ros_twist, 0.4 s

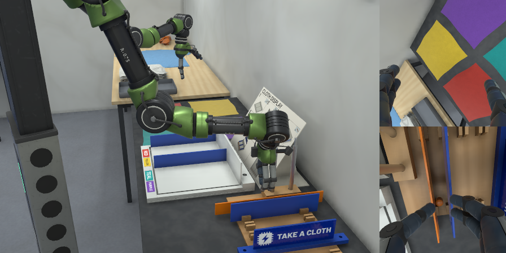R 500 -411 127, -2 -5 -100, -35 -93 5, 22, tips 0 -20 146, 12 19 147, -12 19 147. L 714 437 294, 48 16 -87, -82 -27 -50, 126, tips 0 75 145, 12 -74 147, -12 -74 147. Base. Camera -207 -1196 795, 44 80 -41, 87 -49 -2

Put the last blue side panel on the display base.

right_twist: {linear: {x: 0.040, y: -0.047, z: -0.064}, angular: {x: 0.02, y: 0.00, z: 0.02}}
right_gripper: {position: 0.022}
right_thumb: {thumb_x: 0.000, thumb_y: 0.000, thumb_z: 0.000}
right_index: {index_x: 0.000, index_y: 0.000, index_z: 0.000}
right_middle: {middle_x: 0.000, middle_y: 0.000, middle_z: 0.000}
left_twist: {linear: {x: 0.000, y: 0.000, z: 0.000}, angular: {x: 0.00, y: 0.00, z: 0.00}}
left_gripper: {position: 0.126}
left_thumb: {thumb_x: 0.000, thumb_y: 0.000, thumb_z: 0.000}
left_index: {index_x: 0.000, index_y: 0.000, index_z: 0.000}
left_middle: {middle_x: 0.000, middle_y: 0.000, middle_z: 0.000}
cmd_vel: {linear: {x: 0.000, y: 0.000}, angular: {z: 0.000}}
